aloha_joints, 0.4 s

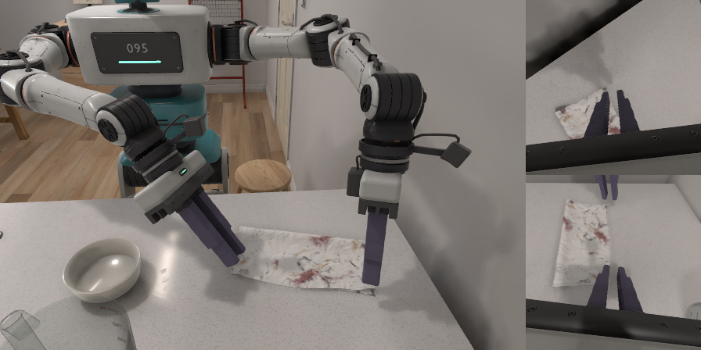R joints 91 -10 -93 46 -83 49 -15, 615 217 58, 31 56 -77, 92 -38 9, 16. L joints 105 40 -115 45 109 -71 66, 666 428 56, 28 -1 -96, 86 -44 26, 16. Torso joints 343. Camera 986 234 453, -83 7 -55, 8 100 1
[1.828, 0.695, -2.007, 0.790, 1.900, -1.239, 1.153, 0.12, 1.592, -0.182, -1.619, 0.799, -1.449, 0.857, -0.255, 0.12, 0.343]

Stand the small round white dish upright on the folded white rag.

[1.910, 0.706, -1.970, 0.997, 1.877, -1.304, 1.269, 0.33, 1.689, 0.023, -1.631, 1.141, -1.482, 0.875, -0.078, 0.33, 0.343]
